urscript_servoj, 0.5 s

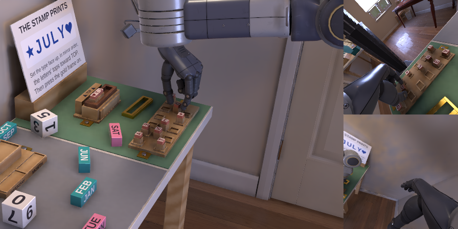R joints 34 105 -54 106 78 -109 68, 442 -100 1151, 0 0 -100, 100 0 0, 96, tips 15 -12 123, 21 106 124, 4 106 125, -13 107 122, -28 104 102. L joints 28 81 -100 69 110 -104 -136, 424 166 838, 0 0 -100, 100 0 0, 10, tips 15 -29 124, 15 -65 126, 6 -43 74, -10 -40 66, -21 -39 60. Torso joints 537. Camera -199 1134 1451, 48 -73 -49, -81 -59 9
servoj([0.5854, 1.8390, -0.9484, 1.8448, 1.3629, -1.8949, 1.1865]) # right
rq_move(0) # right
set_thumb([0.015, -0.012, 0.123]) # right
set_index([0.021, 0.106, 0.124]) # right
set_middle([0.004, 0.106, 0.125]) # right
set_ring([-0.013, 0.107, 0.122]) # right
set_little([-0.028, 0.104, 0.102]) # right
servoj([0.4840, 1.4084, -1.7539, 1.2094, 1.9149, -1.8179, -2.3807]) # left
rq_move(228) # left
set_thumb([0.015, -0.029, 0.124]) # left
set_index([0.015, -0.065, 0.126]) # left
set_middle([0.006, -0.043, 0.074]) # left
set_ring([-0.010, -0.040, 0.066]) # left
set_little([-0.021, -0.039, 0.060]) # left
set_torso([0.537])

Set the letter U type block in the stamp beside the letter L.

servoj([0.4828, 1.4077, -1.7539, 1.2085, 1.9142, -1.8172, -2.3809]) # left
rq_move(253) # left
set_thumb([0.015, -0.035, 0.124]) # left
set_index([0.016, -0.055, 0.125]) # left
set_ring([-0.010, -0.041, 0.066]) # left
